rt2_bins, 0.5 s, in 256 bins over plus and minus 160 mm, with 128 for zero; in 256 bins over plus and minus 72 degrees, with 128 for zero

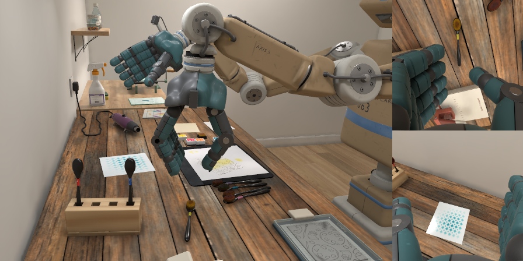R 838 -202 273, 78 32 -53, 38 -92 1, 156, tips 0 -97 180, 43 93 184, 14 93 184, -14 93 184, -43 93 184. L 754 222 165, 4 -1 -100, -95 32 -4, 40, tips 0 34 180, 43 -31 183, 14 -31 183, -14 -31 183, -43 -31 183. Camera 904 857 433, -23 -92 -30, -97 23 3

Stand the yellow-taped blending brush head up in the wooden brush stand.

0 128 128 128 128 128 128 0 128 128 128 128 128 128 128 128 128 128 128 128 128 128 128 122 92 70 129 131 131 189 128 128 128 128 128 128 128 128 128 128 128 128 128 128 128
